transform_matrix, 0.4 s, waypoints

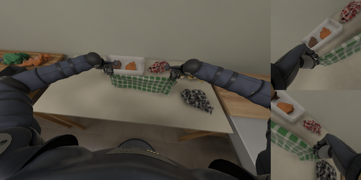R 578 -180 995, 0 0 -100, 100 3 0, 0, tips 14 43 124, 22 53 126, 1 51 126, -12 47 122, -27 49 109. L 566 250 993, -1 0 -100, -100 -3 1, 0, tips 16 -40 125, 22 -57 127, 1 -53 126, -13 -47 121, -28 -49 110. Base. Head 8 55. Camera 122 10 1465, 57 8 -82, 14 -99 0
right matrix: -0.029 1.000 0.002 0.578 1.000 0.029 0.002 -0.180 0.002 0.002 -1.000 0.995; gripper: 0.000; thumb: 0.014 0.043 0.124; index: 0.022 0.053 0.126; middle: 0.001 0.051 0.126; ring: -0.012 0.047 0.122; little: -0.027 0.049 0.109
left matrix: 0.034 -0.999 -0.006 0.566 -0.999 -0.034 -0.003 0.250 0.003 0.006 -1.000 0.993; gripper: 0.000; thumb: 0.016 -0.040 0.125; index: 0.022 -0.057 0.127; middle: 0.001 -0.053 0.126; ring: -0.013 -0.047 0.121; little: -0.028 -0.049 0.110
base: 0.000 0.000 0.000
head: 0.139 0.960

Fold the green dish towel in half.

right matrix: -0.029 0.998 0.056 0.563 1.000 0.029 0.001 -0.180 -0.001 0.056 -0.998 0.960; thumb: 0.020 0.082 0.101; index: 0.019 0.026 0.113; middle: 0.005 0.039 0.119; ring: -0.012 0.046 0.122; little: -0.028 0.049 0.109
left matrix: 0.033 -0.998 0.050 0.551 -0.999 -0.033 0.006 0.250 -0.004 -0.051 -0.999 0.958; thumb: 0.021 -0.083 0.101; index: 0.018 -0.029 0.114; middle: 0.004 -0.040 0.119; little: -0.027 -0.049 0.110
